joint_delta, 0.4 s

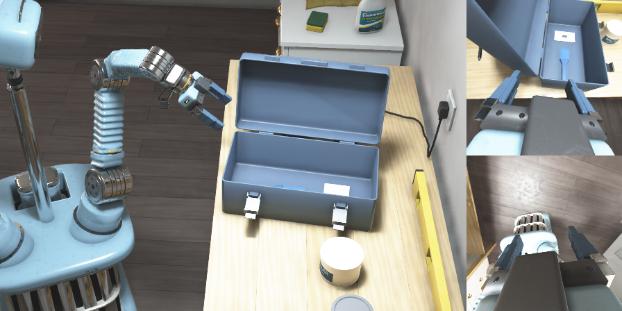R joints -22 9 1 71 -19 107 19, 424 -203 70, 0 0 -100, 0 -100 0, 94. L joints 17 -28 11 86 -51 81 33, 266 505 194, 36 68 -64, 84 -53 -10, 94. Torso joints 252. Camera 1745 -34 1440, -70 27 -67, 36 93 1

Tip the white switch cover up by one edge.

R500500500502500499500500 L459497502506463479581500
